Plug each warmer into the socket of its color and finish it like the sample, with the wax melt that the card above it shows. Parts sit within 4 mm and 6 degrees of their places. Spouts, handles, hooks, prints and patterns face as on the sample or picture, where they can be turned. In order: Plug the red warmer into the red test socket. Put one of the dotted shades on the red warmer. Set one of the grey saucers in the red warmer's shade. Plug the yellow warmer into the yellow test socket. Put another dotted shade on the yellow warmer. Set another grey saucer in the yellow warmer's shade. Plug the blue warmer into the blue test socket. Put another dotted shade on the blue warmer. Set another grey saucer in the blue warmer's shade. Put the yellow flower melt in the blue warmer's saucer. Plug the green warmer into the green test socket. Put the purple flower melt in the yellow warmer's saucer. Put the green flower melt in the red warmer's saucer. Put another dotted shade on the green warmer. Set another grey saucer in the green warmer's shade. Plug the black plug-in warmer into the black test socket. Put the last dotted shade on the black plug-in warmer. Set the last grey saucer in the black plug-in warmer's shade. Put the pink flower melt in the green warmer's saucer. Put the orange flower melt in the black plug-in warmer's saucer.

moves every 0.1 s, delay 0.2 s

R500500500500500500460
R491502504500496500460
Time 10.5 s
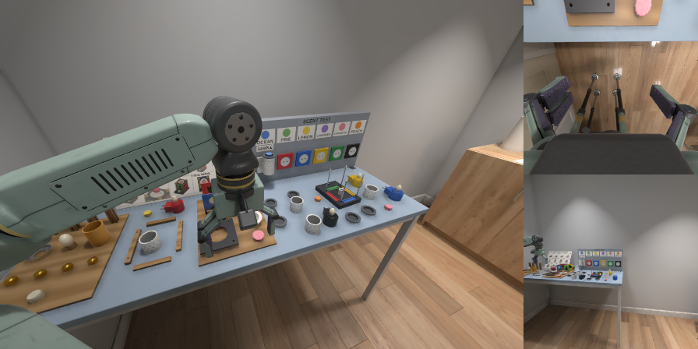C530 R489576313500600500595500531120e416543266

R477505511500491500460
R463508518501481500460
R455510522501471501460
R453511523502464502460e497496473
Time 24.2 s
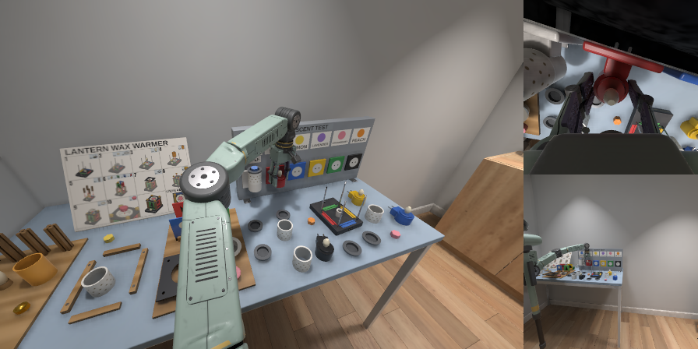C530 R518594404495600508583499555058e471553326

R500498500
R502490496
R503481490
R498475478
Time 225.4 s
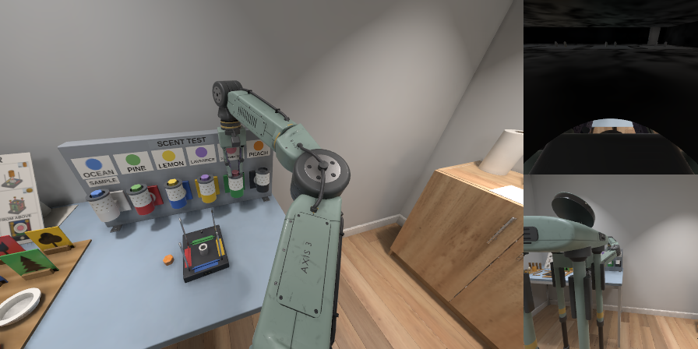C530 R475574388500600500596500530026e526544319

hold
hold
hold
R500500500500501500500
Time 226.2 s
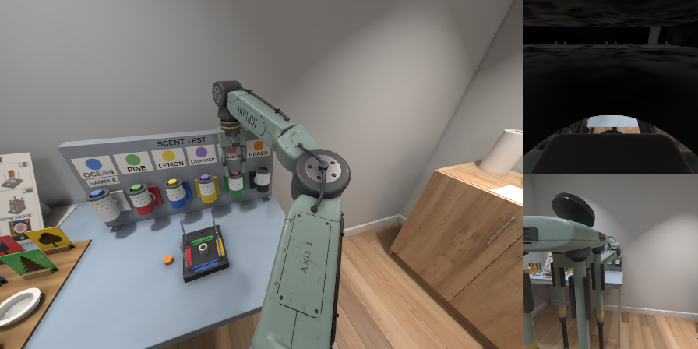C530 R475574388500600500596500529044e526544319

R469489468500497500500e500488493
R462497461500497500500e501492495
R459506460500497500500e500497498
R458514461499497500500e497500501
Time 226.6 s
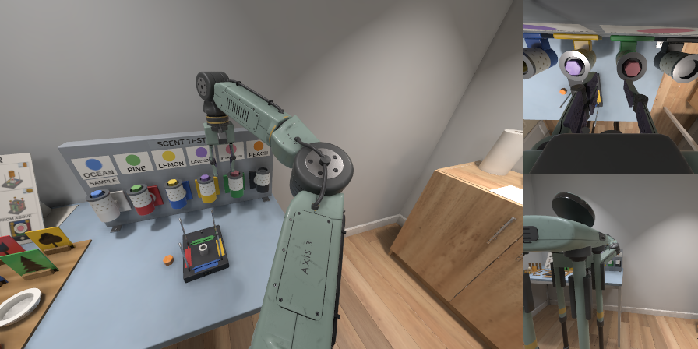C530 R466568378500600500595500532044e525540317

R458520463499497501500e494502503
R458524465499497501500e491505506
R459527466499496501500
R461528467500496500500e486519516
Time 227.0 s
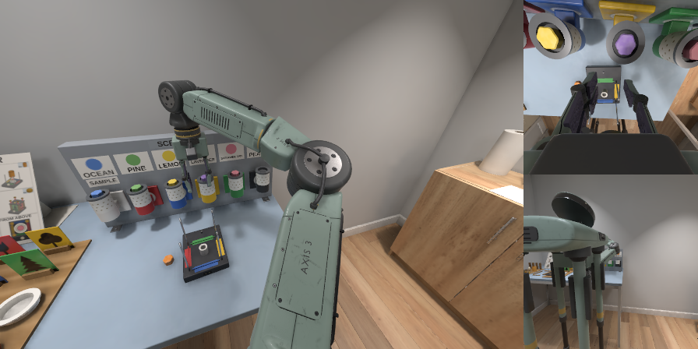C530 R449574362500600500593500536044e524539317

R462531467500497500500
R466534466499497501500
R472536464499497501500
R485540465500497500500e498513506
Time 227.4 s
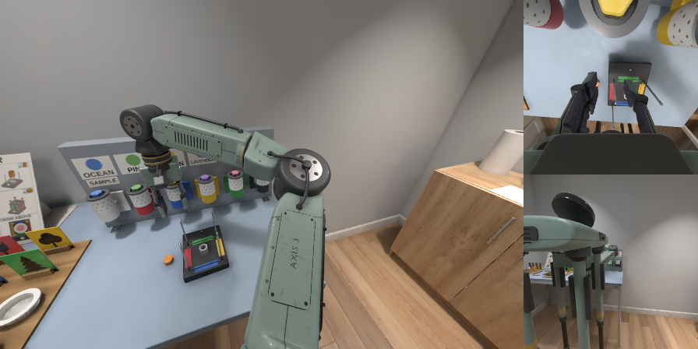C530 R433587348500600501591499541044e518545322

R496543468500497500500e506513504
R505537475e512513502
R508527484499499501500e514510500
R506514492e508507500
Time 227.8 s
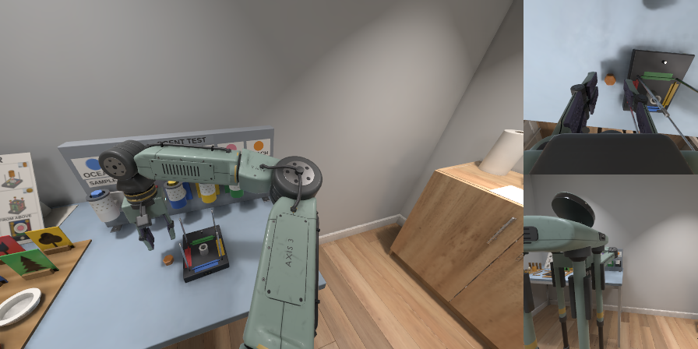C530 R428603334500600501589499545044e516550325

hold
R501500500
hold
hold
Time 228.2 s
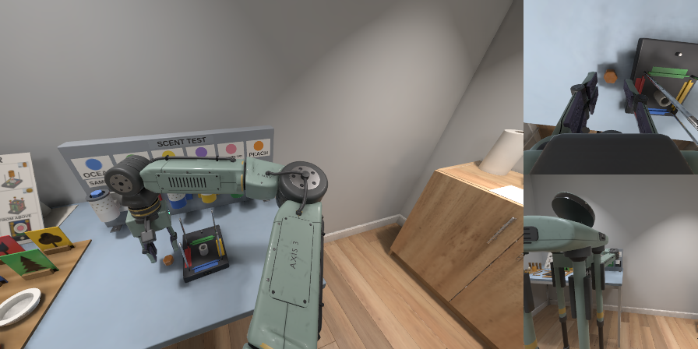C530 R429608331500600500589500545044e520553325

hold
R499511500
R499522500
R499523500500499499500
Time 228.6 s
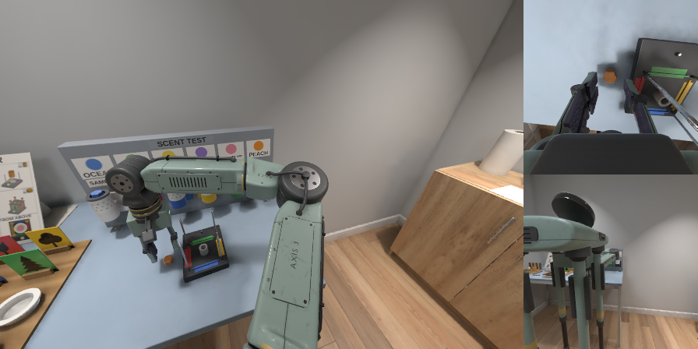C530 R430608331500600500589500545044e520553325

R500515500
R500507500
hold
hold
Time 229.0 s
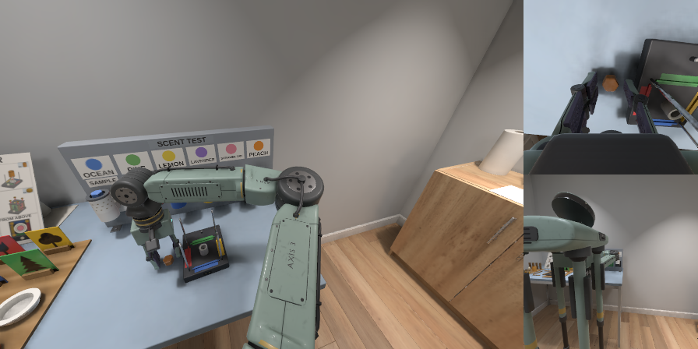C530 R429616331501600500589500546044e519557327

hold
R500500500500500500482
hold
hold
hold
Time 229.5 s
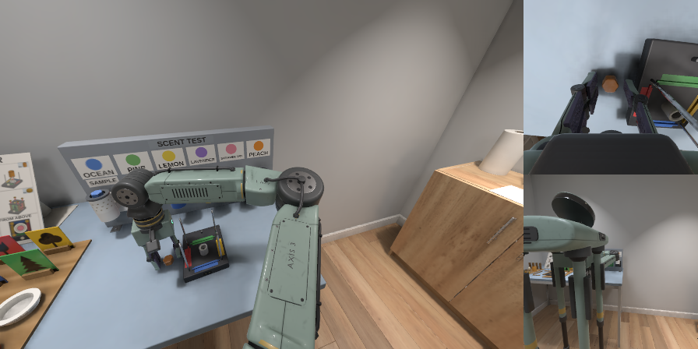C530 R429617331500600500589500546042e519557327

hold
hold
R500495501
R499486502e500490497
R498473506500501500500
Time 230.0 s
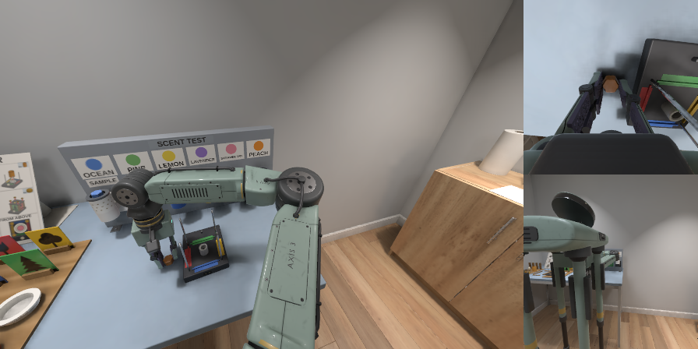C530 R429617331500600500589500546027e519557327

R496461512500502500500
R497456520500502500500
R501455527500502500500e494483495
R510459531500502500500e500484493
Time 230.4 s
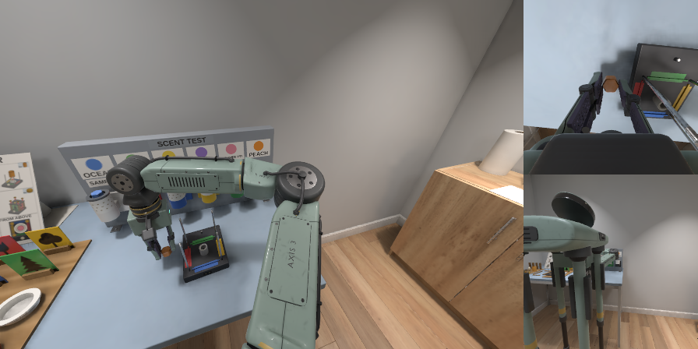C530 R429607334500600500589500545027e518553326

R519464533500502500500
R528468533501502500500
R535471530501503500500
R540475527e520493490
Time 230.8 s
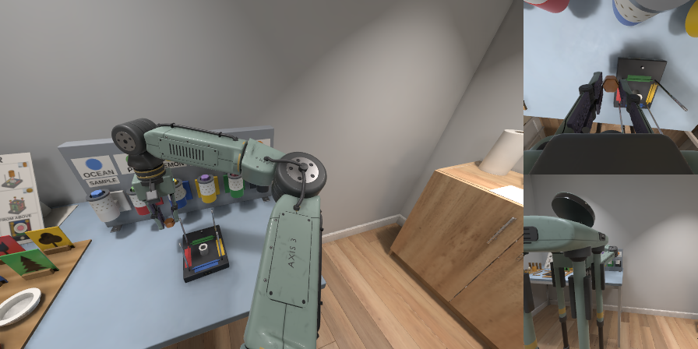C530 R431591344500600500591500542027e518547323

R542477525500503500500e520493489
R544479523e520494489
R544480522500503499500e518496489
R545481524e516496490
